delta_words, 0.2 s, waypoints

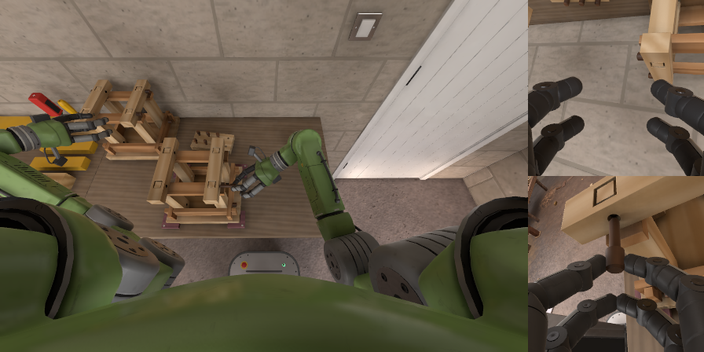R -81 582 247, -77 55 -31, 1 50 86, 10, tips 19 -13 146, 18 13 146, -18 6 144, -18 -5 144. L -519 463 416, 38 53 76, -92 14 36, 55, tips 18 36 146, 18 -35 147, -18 -36 146, -18 36 146. Base. Head 0 63. Camera 812, 0 89 45, 100 0 0

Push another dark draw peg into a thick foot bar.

R left 4 up 1 ccw 1 close 10t500512495i500484493m500490495r500510495 L near 1 tipaway 0 open 1t500499500i500500500m500500500r500500500 B501501500
